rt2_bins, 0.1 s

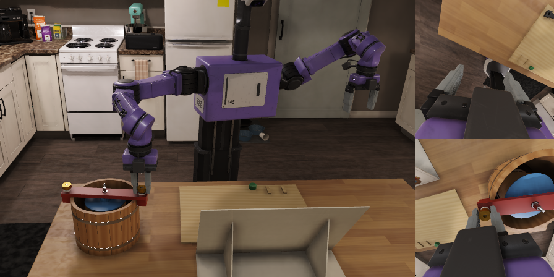R 541 -484 1060, -1 0 -100, -33 -94 0, 27. L 480 327 1219, 0 0 -100, 0 -100 0, 94. Base. Camera 1562 -665 1695, -85 32 -41, 34 94 3

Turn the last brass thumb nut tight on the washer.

0 128 128 128 128 128 128 155 128 128 128 128 128 128 0 128 128 128
